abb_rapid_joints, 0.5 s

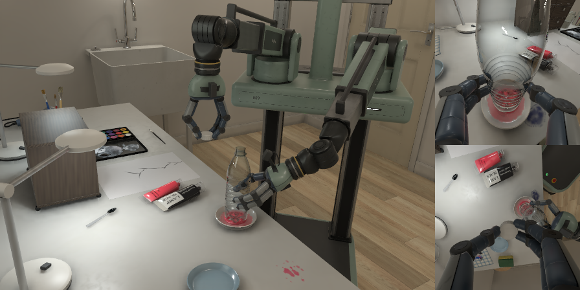R joints 9 101 152 0 -100 -135, 608 -256 261, 1 -1 -100, -59 81 -1, 21, tips 0 -19 145, 12 18 146, -12 19 146. L joints -17 67 102 69 -51 -6, 573 -171 80, 25 -83 -50, -96 -28 0, 55, tips 0 37 145, 12 -35 146, -12 -35 146. Torso joints 632. Camera 1498 0 623, -89 -23 -39, -26 97 2
T_ROB_R: MoveAbsJ [8.6,100.5,151.5,-0.2,-100.0,-135.0], vmax, fine, tool0;
T_ROB_R: g_MoveTo 20.7;
T_ROB_R: Set_thumb [0.0,-19.2,144.8];
T_ROB_R: Set_index [11.5,17.8,146.1];
T_ROB_R: Set_middle [-11.5,19.3,146.4];
T_ROB_L: MoveAbsJ [-16.6,67.5,102.0,69.0,-51.0,-6.1], vmax, fine, tool0;
T_ROB_L: g_MoveTo 54.8;
T_ROB_L: Set_thumb [0.0,36.7,145.2];
T_ROB_L: Set_index [11.5,-35.0,146.2];
T_ROB_L: Set_middle [-11.5,-35.4,146.3];
Set_torso [632.1];

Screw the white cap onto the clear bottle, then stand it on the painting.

T_ROB_R: MoveAbsJ [1.8,100.4,117.6,0.0,-100.1,-146.5], vmax, fine, tool0;
T_ROB_R: g_MoveTo 5.8;
T_ROB_R: Set_thumb [0.0,7.5,131.8];
T_ROB_R: Set_index [11.5,-1.9,138.3];
T_ROB_R: Set_middle [-11.5,-2.5,138.0];
T_ROB_L: g_MoveTo 40.1;
T_ROB_L: Set_thumb [0.0,16.6,141.1];
T_ROB_L: Set_index [11.5,-18.9,143.2];
T_ROB_L: Set_middle [-11.5,-19.2,143.3];
